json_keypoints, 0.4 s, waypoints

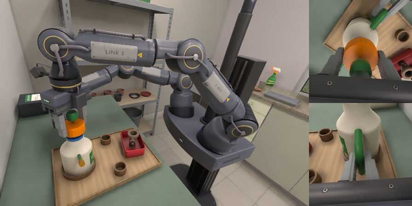R 642 14 78, -16 91 -37, 99 17 0, 13. L 629 89 186, 0 0 -100, -72 -70 0, 58. Base. Camera 587 490 471, -41 -79 -46, -91 40 13
{"right": {"points": [660.7, -96.2, 122.7, 625.5, 10.7, 77.9, 658.3, 16.4, 77.8]}, "left": {"points": [629.5, 89.5, 306.3, 601.4, 62.2, 186.4, 657.2, 116.6, 186.2]}, "base": [0.0, 0.0, 0.000]}

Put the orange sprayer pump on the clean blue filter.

{"right": {"points": [660.6, -96.1, 122.6, 628.5, 11.3, 77.5, 655.1, 15.8, 77.4]}, "left": {"points": [629.9, 90.4, 285.4, 606.5, 64.0, 165.5, 653.0, 116.5, 165.3]}}
